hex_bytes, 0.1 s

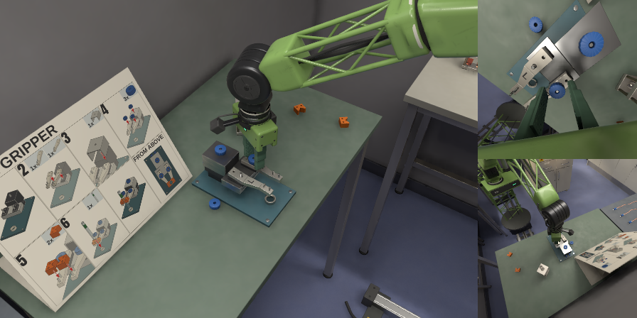R 24 762 707, 0 100 0, -48 0 88, 37. Base. Camera 844, -1 73 68, 100 1 0

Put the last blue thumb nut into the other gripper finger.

80B80579B80080073FA5A800800800
